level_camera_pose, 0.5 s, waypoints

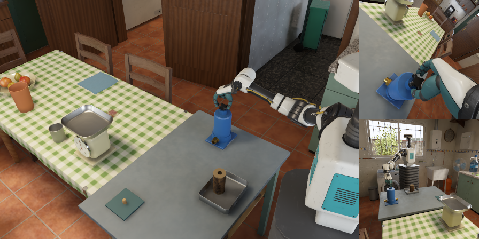R 190 1029 1377, 0 100 -1, -87 0 49, 45, tips 15 16 124, 23 76 125, 7 77 126, -10 40 66, -21 40 59. Base. Camera 1258, -2 63 78, 100 3 0
R547757594500600499413500549045t500500500i500500500m500500500r500500500l500500500 B500500500

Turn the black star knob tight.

R548757594500600499412500548031t499507500i500492500m500490500r500500499l500500499
